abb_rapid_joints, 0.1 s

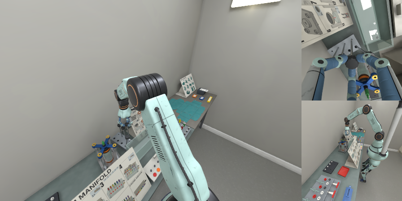R joints 15 31 87 2 58 -145, 529 -143 255, 0 0 -100, -62 78 0, 23, tips 0 -19 145, 17 10 146, -17 11 146. Torso joints 309. Base. Camera 30 143 804, 57 -63 -53, -74 -67 0
MoveAbsJ [15.2,30.6,86.8,1.8,57.7,-144.7], vmax, fine, tool0;
g_MoveTo 22.9;
Set_thumb [0.0,-18.7,145.3];
Set_index [16.7,9.8,145.8];
Set_middle [-17.3,10.5,146.2];
Set_torso [309.3];
Set_base [0.0,0.0,0.0];

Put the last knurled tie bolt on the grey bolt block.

MoveAbsJ [15.1,31.2,87.7,1.9,56.1,-144.7], vmax, fine, tool0;
g_MoveTo 8.0;
Set_thumb [0.0,-2.3,136.6];
Set_index [-6.0,-2.4,131.9];
Set_middle [6.7,-1.5,131.2];
Set_base [-0.1,0.0,0.0];
